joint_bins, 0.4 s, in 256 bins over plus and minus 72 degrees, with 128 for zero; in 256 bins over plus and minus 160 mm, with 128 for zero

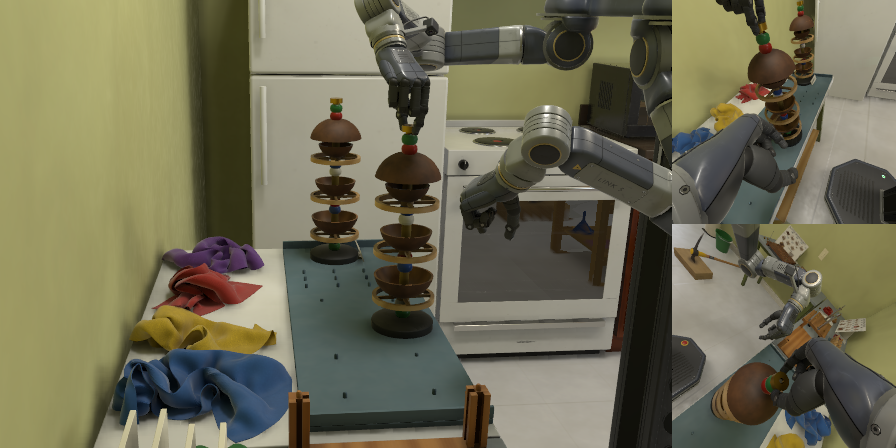R joints 13 89 -71 69 110 -83 -50, 470 56 402, 0 0 -100, -31 95 0, 15, tips 15 26 124, 15 67 126, 6 44 74, -10 40 66, -21 39 59. L joints 85 38 -72 108 81 -96 -22, 354 217 253, -29 -31 -91, -72 70 0, 19, tips 15 -23 125, 16 -71 125, 6 -43 74, -10 -40 66, -22 -39 60. Torso joints 735. Base. Camera 747 1347 601, -11 -95 -28, -99 11 1

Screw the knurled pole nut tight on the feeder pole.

137 130 124 145 118 144 163 0 129 135 126 129 120 126 128 128 127 128 129 127 128 128 127 128 128 128 128 128 128 128 51 128 128 128 128 128 128 128 128 128 128 128 128 128 128 128 127 128 128 128
